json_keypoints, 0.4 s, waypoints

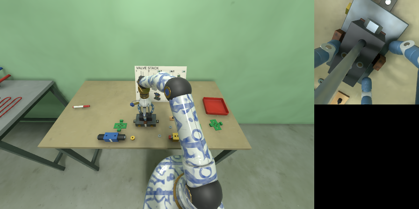R 519 235 72, -20 1 -98, 98 -1 -20, 77, tips 0 -49 147, 39 22 147, -39 23 147. Base. Head 0 48. Camera 18 151 731, 67 0 -74, 0 -100 0
{"arm": {"points": [543.8, 234.1, 189.3, 471.7, 235.6, 81.7, 566.8, 234.6, 61.9], "thumb": [0.0, -49.2, 147.1], "index": [39.4, 22.2, 146.7], "middle": [-39.2, 22.7, 146.8]}, "base": [0.0, 0.0, 0.000], "head": [0.001, 0.839]}

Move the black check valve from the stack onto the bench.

{"arm": {"points": [545.1, 234.0, 189.1, 482.8, 235.5, 79.5, 558.8, 234.7, 63.8], "thumb": [0.0, -54.7, 146.8], "index": [22.4, 12.9, 146.8], "middle": [-22.5, 13.4, 146.9]}, "base": [0.1, 0.1, 0.000]}
